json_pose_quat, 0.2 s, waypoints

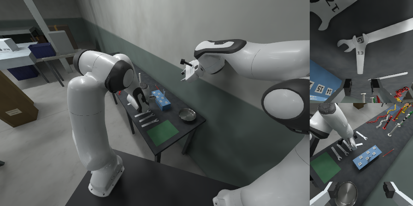R 643 10 365, 3 69 -72, 99 6 11, 80. L 583 307 69, 31 14 -94, -41 91 0, 34. Camera -84 22 741, 71 20 -68, 27 -96 0
{"right": {"position": [0.643, 0.010, 0.365], "rotation": [0.234, -0.620, -0.691, -0.289], "gripper": 0.080}, "left": {"position": [0.583, 0.307, 0.069], "rotation": [0.169, -0.207, 0.963, 0.036], "gripper": 0.034}}

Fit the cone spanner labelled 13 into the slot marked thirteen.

{"left": {"position": [0.583, 0.306, 0.057], "rotation": [0.167, -0.203, 0.964, 0.035]}}
